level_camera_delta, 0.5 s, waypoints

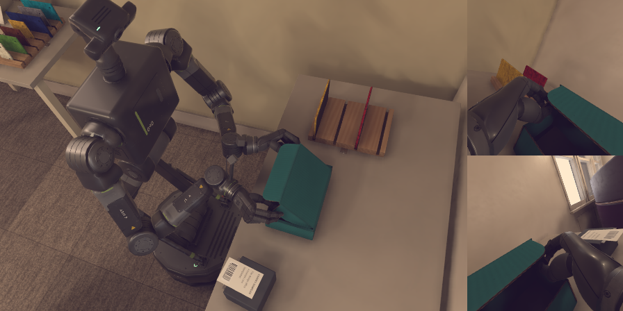R 0 1059 488, 93 33 -15, -2 -34 -94, 7, tips 16 36 123, 23 62 126, 7 55 123, -10 43 56, -22 42 51. L 81 1058 696, 79 33 -52, -61 34 -72, 0, tips 17 -39 124, 24 -55 125, 6 -49 124, -10 -43 56, -22 -42 51. Base. Camera 1174, -10 83 55, 99 12 0

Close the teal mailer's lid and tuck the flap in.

R501501500500500501536t499481501i500515499m500521502r500498508l501497506 L500503498501501501500t492482492i497514494m500503499r500500500l500500500 B500500500
